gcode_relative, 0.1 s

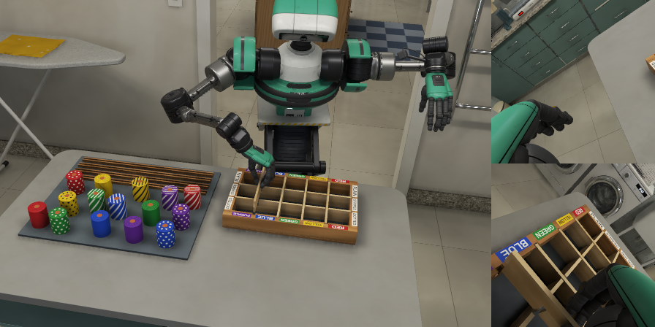R 522 -145 97, 11 -2 -99, -5 100 -2, 1, tips 15 39 124, 21 57 125, 4 53 125, -13 50 121, -28 52 109. L 443 363 292, 0 0 -100, -100 0 0, 96, tips 15 12 123, 21 -106 124, 4 -106 125, -13 -107 122, -28 -104 102. Base. Camera 1873 -212 1057, -83 1 -55, 0 100 2

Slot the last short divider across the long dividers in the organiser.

T1 G91 G1 X-0.3 Y0.3 Z-4.3 A0.0 B0.0 C0.0 S0.3
